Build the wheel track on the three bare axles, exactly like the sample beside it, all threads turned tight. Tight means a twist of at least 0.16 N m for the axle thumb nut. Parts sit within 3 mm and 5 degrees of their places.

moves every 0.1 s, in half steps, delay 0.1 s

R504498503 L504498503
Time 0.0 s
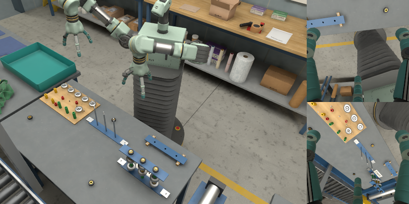C545 R405678529500600500597500475142t500418647i571541647m429541647e401636597 L491697473500600500403500524142t500582647i571459647m429459647e560650480

hold
R500496504
R495496507
R488496512497502499500
R483498519
R476498525495502498500
R470500530495502498500
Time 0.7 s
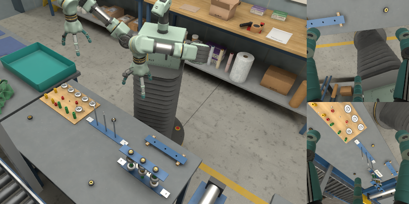C545 R402678531501600499597499475142t500418647i571541647m429541647e400638600 L491697473500600500403500524142t500582647i571459647m429459647e560650480

R467502534494502496500
R463506538494502496500
R459510540493502495500
R456514543493500495500
R455518546494500492500
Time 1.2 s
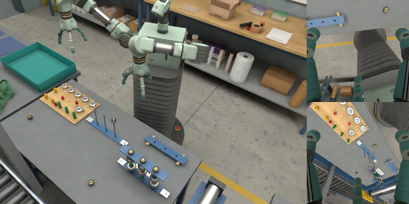C545 R394680538504600493596494473142t500418647i571541647m429541647e397645609 L491697473500600500403500524142t500582647i571459647m429459647e560650480

R455524546494498492500
R457530545493496490500
R458538542491494491500e480560532
R459544540490494489500e476568529
R463550533492492488500e475572521
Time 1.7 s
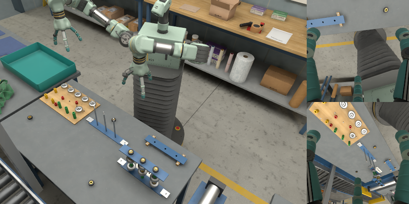C545 R385686547511599488596486476142t500418647i571541647m429541647e395654617 L491697473500600500403500524142t500582647i571459647m429459647e560650480

R467554527492488488500e476572514
R472558520492484488500e474576506 L503498501
R477560511492482488500e475574499
R483562502492480488500e474572488
R488562493492476488500e474570479
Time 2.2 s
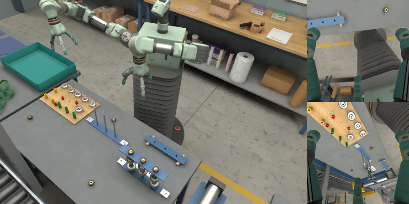C545 R376700552524596482596474488142t500418647i571541647m429541647e388674621 L491697473500600500403500524142t500582647i571459647m429459647e560650480

R492560484493474490500e474566470
R494554474494472492500e475560461
R501550466493470495500e473558453
R504542458494468496500e477548447
R509534454495466498500e477538442
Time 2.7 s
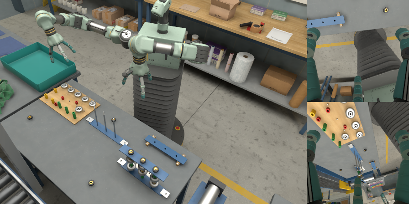C545 R374712547534593483594467507142t500418647i571541647m429541647e384685615 L491697473500600500403500524142t500582647i571459647m429459647e560650480

R510528451496466500500e479528437
R511520448495466503500e483522437
R511512448495466504500e486514434
R509504449495466509500e489508432
R506496453496466511500e489496436 Le496500500
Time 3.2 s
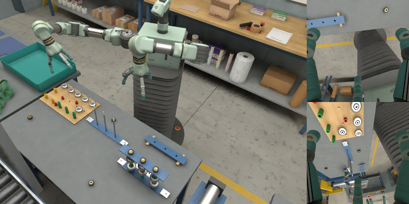C545 R376719535537592490588468536142t500418647i571541647m429541647e379692599 L491697473500600500403500524142t500582647i571459647m429459647e560650480

R501490455496468515500e496488440
R492484460495468518500e498476445
R483480464494466520500e497472448
R475480472495470522500e500470458
R472480478497472521500e501472466
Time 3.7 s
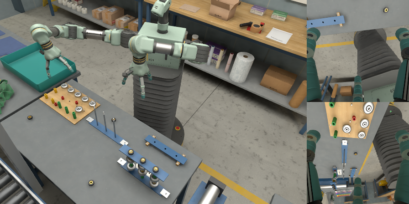C545 R374717526529595495580478556142t500418647i571541647m429541647e379689591 L491697473500600500403500524142t500582647i571459647m429459647e560650480

R472476483497474521500e502472472
R472474489499476521500e502468472
R473472491499480521500e504470480
R475472494501482520500
R476470496502484517500
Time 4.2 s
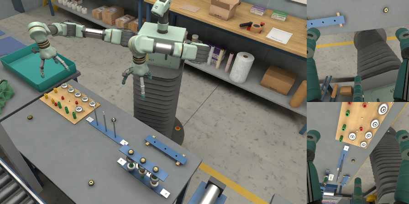C545 R367713522515599498570491571142t500418647i571541647m429541647e379683585 L491697473500600500403500524142t500582647i571459647m429459647e560650480

R479474499501486515500
R481476502502488513500
R486478502501490511500
R488480503503492510500
R493484503502494508500
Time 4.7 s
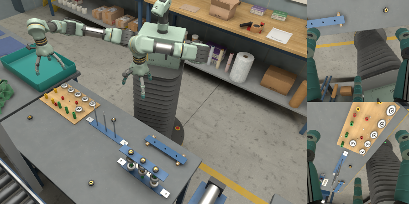C545 R361708522503600500562498579142t500418647i571541647m429541647e380677583 L491697473500600500403500524142t500582647i571459647m429459647e560650480

R497488504
R499492503
hold
hold
hold
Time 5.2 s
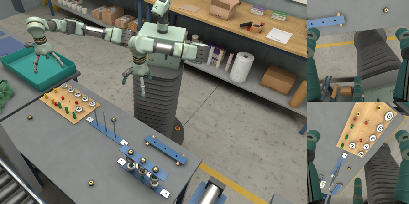C545 R360706522501600500560499580142t500418647i571541647m429541647e380676583 L491697473500600500403500524142t500582647i571459647m429459647e560650480

hold
hold
R505494502
R506492504
hold
R504494505
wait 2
R504516503t500502500i499499500m501499500e499504503 L519508493499478503500
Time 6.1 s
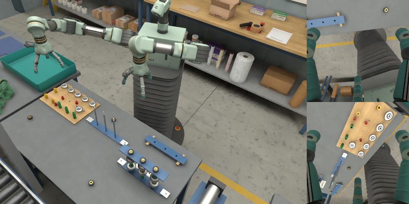C545 R360706522500600500560500580142t500418647i571541647m429541647e380676583 L491697473500600500403500524142t500582647i571459647m429459647e560650480

R504536503t500510500i492495500m508495500e498514510 L539520484499454503500
R504568503t500512500i490494500m510494500e494532516 L559534471499424507500
R503588501498500501500t500511500i491495500m509495500 L568540467499408507500
R503606501t500507499i491495499m509495499 L570540466500396509500
R501612502t500506500i491495500m509495500 L568538470502392508500
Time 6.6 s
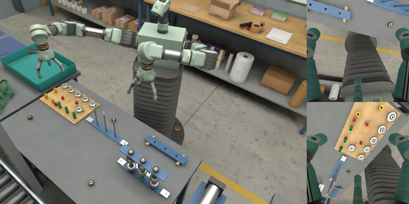C545 R360719522500600500560500580123t500431647i560535647m440535647e379681586 L500703468497600499402496478142t500582647i571459647m429459647e570655476

R502612504t500505500i491495500m509495500 L564538471503390510500
R502606504t500506500i490494500m510494500 L562536472505390511500
R504588503t500507500i490494500m510494500 L559536471505392511500e562560486
R503564501499500503500t500508500i490494500m510494500 L561534470506392513500
R503534501t500508500i490494500m510494500 L561536470508392512500
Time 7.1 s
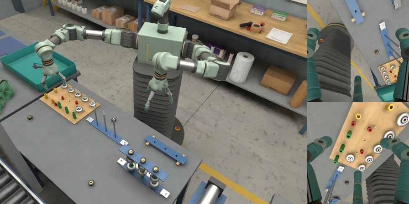C545 R360743522500600500560500580094t500441647i546526647m454526647e378690590 L514712461491599496452492413142t500582647i571459647m429459647e587667472

Rt500508500i490494500m510494500 L561536470511392513500
Rt500508500i490494500m510494500 L562536472511392513500
Rt500508500i489494500m511494500 L563536470511392513500
Rt500511500i489494500m511494500 L567538468513392514500
Rt500512500i489494500m511494500 L568542467516396515500
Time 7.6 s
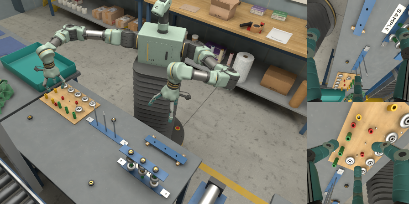C545 R360746522499600500560501580064t500453647i531518647m469518647e378691590 L527721454485599493533499406142t500582647i571459647m429459647e601680472

Rt500512500i490494500m510494500 L565540469513408514500
Rt500512500i495497500m505497500 L556532473511428510500
Rt500512500i496498500m504498500 L536518483505456506500
Rt500509500 L517506494
Rt500505498i490494496m510494496
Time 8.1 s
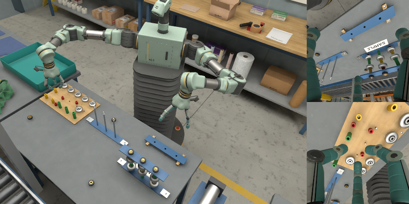C545 R360746522499600500560501580035t500472647i521512647m479512647e378691590 L539728448481598492579511439142t500582647i571459647m429459647e613690475

Rt500503500i499499500m501499500 L501498502500500500500
Rt500505499i494497498m506497498 L501498502
R505498502t500501501i504502502m496502502
R517508503t500501501i503502501m497502501
R529520504t500500501
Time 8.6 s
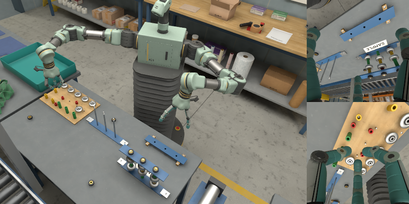C545 R360746522499600500560501580025t500477646i517510646m483510646e378691590 L538728448481598492579511440142t500582647i571459647m429459647e614691475

R549538505
R563552505
R577564507
R581570507
R579570508499500498500
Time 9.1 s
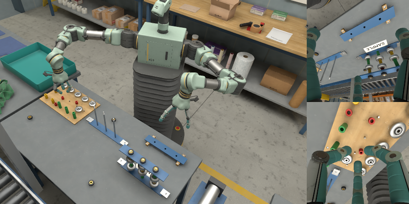C545 R372757523499600500560501580029t500477647i520511647m480511647e379693593 L538728448481598492579511440142t500582647i571459647m429459647e614691475

R570568506
R554558505
R537548502
R519528502
hold
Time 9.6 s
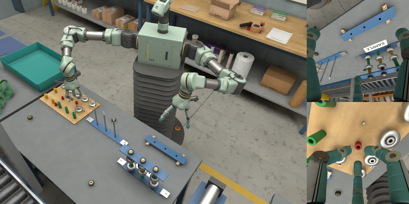C545 R385771524500600500560500580029t500478647i520511647m480511647e379696593 L538728448481598492579511440142t500582647i571459647m429459647e613691475

hold
hold
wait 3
R500496500
hold
hold
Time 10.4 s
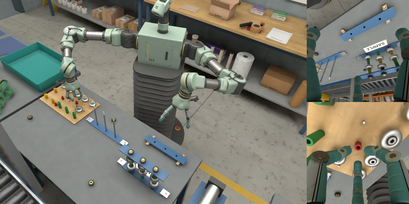C545 R385772524500600500560500580029t500478647i520511647m480511647e378696592 L538728448481598492579511440142t500582647i571459647m429459647e613691475

hold
R504516503
R504536503t500505500i496498500m504498500
R504552505t500506500i495497500m505497500
R504550503t500506500
R504532503t500506500i495497500m505497500
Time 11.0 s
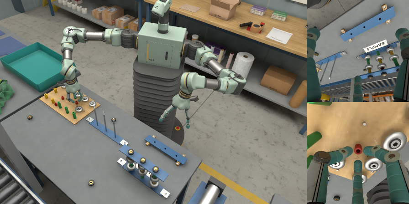C545 R385777524500600500560500580023t500481647i517510647m483510647e378697591 L538728448481598492579511440142t500582647i571459647m429459647e614691475

R503514501500500500500t500506500i495497500m505497500
Rt500506500i495497500m505497500
Rt500502498i497498498m503498498
Rt500505497i493496496m507496496
Rt500508495i489493493m511494493
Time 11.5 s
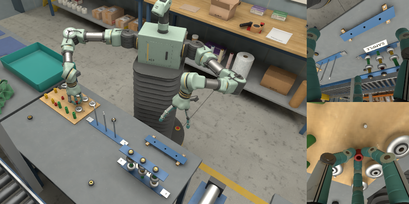C545 R385782524500600500560500580014t500487648i514508648m487508648e378698590 L539728448481598492579511440142t500582647i571459647m429459647e614691475

Rt500509495i488493493m512494493
R503492501m511494494
R504478500t500508496
R508460494
R523440478m511495495
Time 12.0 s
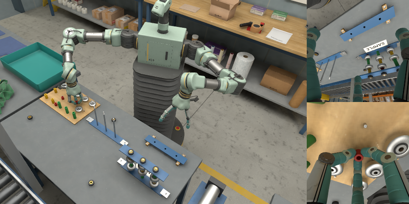C545 R385781524500600500560500580012t500487646i513507647m488507646e378697590 L538728448481598492579511440142t500582647i571459647m429459647e613691475

R542428458
R561420437e498474432 Le496500500
R571420426
R575418421
R577418421
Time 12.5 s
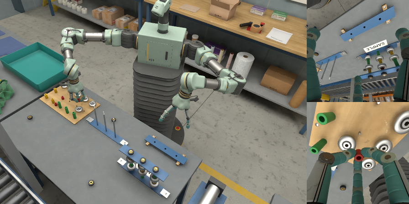C545 R396765512500600500560500580012t500487646i513507647m488507647e378692577 L538728448481598492579511440142t500582647i571459647m429459647e614691475

R577418421
R575420421
R575420421
R576420423
R574420424
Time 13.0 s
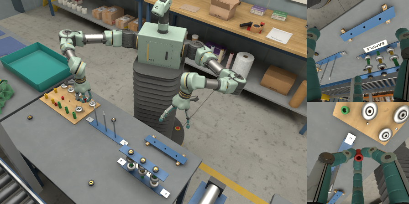C545 R412747494500600500560500580012t500487646i513507647m488507647e384683556 L538728448481598492579511440142t500582647i571459647m429459647e614691475

R571424426
R561436437
R546452453
R526470476m512496494
R511486490
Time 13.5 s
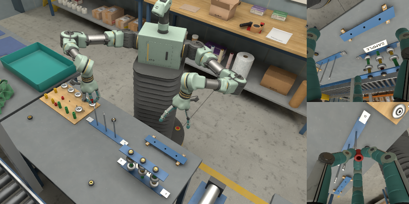C545 R426733480500600500560500580012t500487646i513507647m488507647e392676541 L539728447481598492579511440142t500582647i571459647m429459647e614691475

hold
hold
hold
hold
hold
R502498504
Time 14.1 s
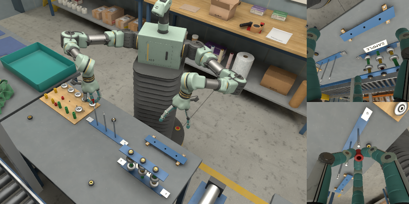C545 R427732479500600500560500580012t500487646i513507647m488507646e392676540 L539728448481598492579511440142t500582647i571459647m429459647e614691475

R500500504
hold
hold
hold
R503516501
R503532501
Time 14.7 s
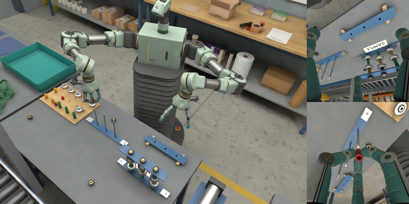C545 R426733479500600500560500580012t500487646i513507647m488507646e392676541 L539728448481598492579511440142t500582647i571459647m429459647e614691475

R502540504t500507497i487494493m511495494e502518490
R501534502
R501536502
R501542502502500499500
R500550500510500493500
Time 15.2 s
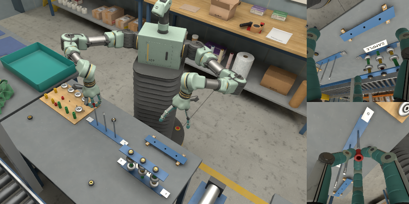C545 R427742479500600500560500580012t500487646i513507647m488507646e391679540 L539728448481598492579511440142t500582647i571459647m429459647e614691475

R499558498521500483500
R496562495531500476500
R496564495533500473500
R496564495535500472500
R496564495533500473500
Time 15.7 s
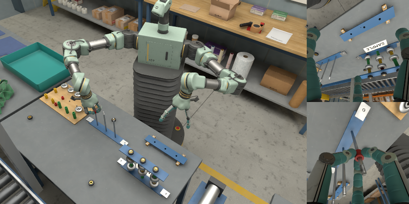C545 R426755478514597519559476577012t500488646i513508647m488508647e394687534 L539728448481598492579511440142t500582647i571459647m429459647e614691475

R496568497529500477500
R497574499522500485500t501505498i488491492m512494493
R500586500512500492500
R501594502
R499582503
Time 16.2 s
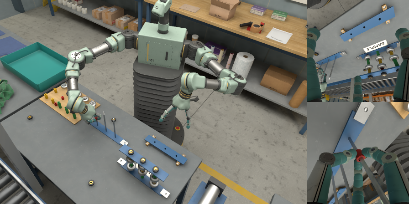C545 R426772478527589536554455571012t500489645i514509647m488508646e401698525 L539728448481598492579511440142t500582647i571459647m429459647e614691475

R499560503t500503499i490493494m509496495
R499532503t500501500i496498499m503499499
Rt500499500i501500500m499500500
Rt500498500i502501500m498501500
Rt500496500i503501500m498501500
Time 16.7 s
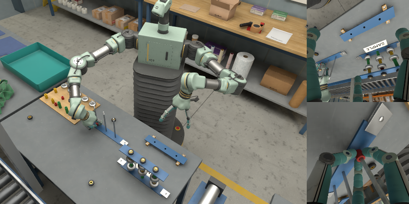C545 R426783478527589536554455571015t500488646i515510648m486509647e403705523 L539728448481598492579511440142t500582647i571459647m429459647e614691475

Rt500495500i504502499m497502499
Rt500490501i505502500m495503500
Rt500489502i503501500m496502500
Rt500488502i501500500
Rt500489503m499500500
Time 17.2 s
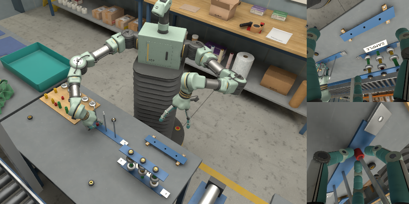C545 R426782478527589536554455571026t500482645i520512647m481512647e403705523 L539728448481598492579511440142t500582647i571459647m429459647e614691475

Rt500489503
hold
Rt500489504
Rt500489504
hold
Rt500488505
R501500502
R501484502
R501462502t500488504
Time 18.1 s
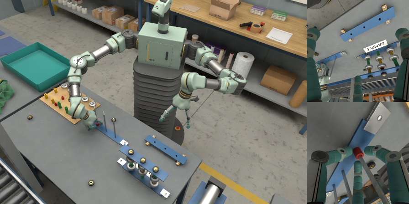C545 R426782478527589536554455571028t500479646i519512647m481511647e403705523 L539728448481598492579511440142t500582647i571459647m429459647e614691475

R499430503t500489503
R501400502t500503499
R502382504t500509498
R502380504t500509497
R502386504499496498500t500506498
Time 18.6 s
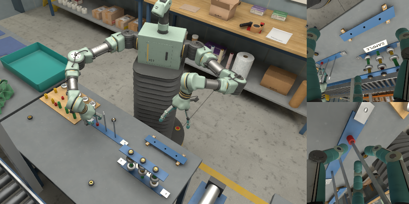C545 R426766478527589536554455571033t500472649i519512647m481511647e400696525 L539728448481598492579511440142t500582647i571459647m429459647e614691475

R502392504496490497500
R498394505493484499500
R489396514490482498500
R466414534488478499500
R441440557487476500500
